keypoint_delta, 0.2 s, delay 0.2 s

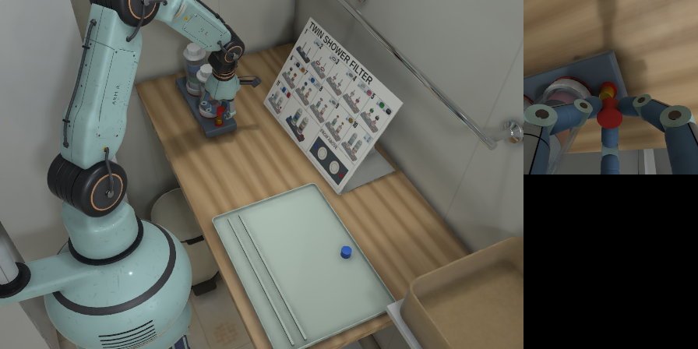R -108 1006 1135, -10 98 16, -40 11 -91, 20, tips 0 -18 146, 15 8 146, -17 9 146. Base. Camera 1950, 1 75 66, 100 -1 0

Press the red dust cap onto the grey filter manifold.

R491501510496501489507499516t500505498i493496497m507497497 B500500500
